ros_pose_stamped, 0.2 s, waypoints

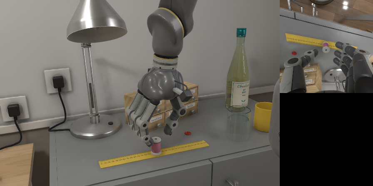R 548 148 73, 12 10 -99, -18 98 8, 52, tips 0 -39 176, 30 36 178, 0 36 178, -30 36 178. Camera -70 375 392, 91 -27 -31, -30 -95 -4
pose: {position: {x: 0.5481, y: 0.1482, z: 0.0733}, orientation: {x: -0.089, y: 0.993, z: 0.044, w: 0.064}}
gripper: {position: 0.0516}
thumb: {thumb_x: 0.0000, thumb_y: -0.0386, thumb_z: 0.1758}
index: {index_x: 0.0303, index_y: 0.0362, index_z: 0.1776}
middle: {middle_x: 0.0000, middle_y: 0.0362, middle_z: 0.1776}
ring: {ring_x: -0.0303, ring_y: 0.0362, ring_z: 0.1776}

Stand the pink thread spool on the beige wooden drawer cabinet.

pose: {position: {x: 0.5496, y: 0.1484, z: 0.0512}, orientation: {x: -0.089, y: 0.993, z: 0.044, w: 0.065}}
gripper: {position: 0.0515}
thumb: {thumb_x: 0.0000, thumb_y: -0.0383, thumb_z: 0.1755}
index: {index_x: 0.0303, index_y: 0.0367, index_z: 0.1777}
middle: {middle_x: 0.0000, middle_y: 0.0367, middle_z: 0.1777}
ring: {ring_x: -0.0303, ring_y: 0.0367, ring_z: 0.1777}
